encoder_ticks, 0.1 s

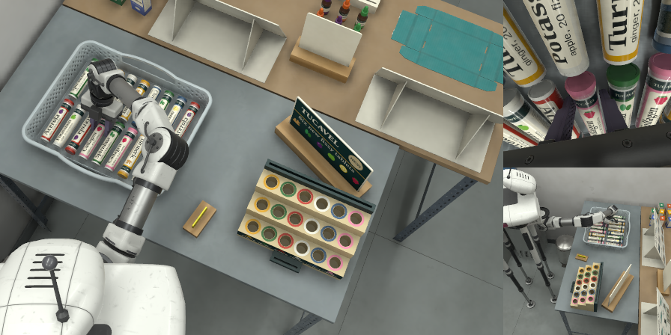R joints 31 106 -118 79 -47 78 59, 763 72 880, -34 16 -93, -43 -90 0, 35. Torso joints 645. Base. Camera 7 -262 2494, 37 -7 -93, -1 -100 7
2399,3258,710,2944,1518,2940,2714,35,645,0,0,2048

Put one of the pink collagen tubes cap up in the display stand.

2399,3258,710,2944,1517,2939,2715,0,645,0,0,2048
